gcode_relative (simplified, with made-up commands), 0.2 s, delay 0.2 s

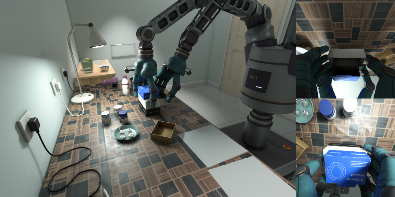R 916 -110 88, 3 0 -100, 7 -100 0, 145, tips 0 -91 231, 37 78 235, 0 82 234, -37 80 234. L 804 -112 96, 46 -1 -89, 1 100 -1, 136, tips 0 88 231, 37 -73 235, 0 -77 234, -37 -75 234. Camera 1160 661 453, -28 -86 -42, -94 33 -4

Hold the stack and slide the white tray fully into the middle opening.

T1 G91 G1 X0.0 Y0.1 Z0.0 A0.0 B0.0 C0.0 S129.3
T2 G91 G1 X0.9 Y-0.5 Z0.1 A-0.1 B-0.3 C0.0 S121.3
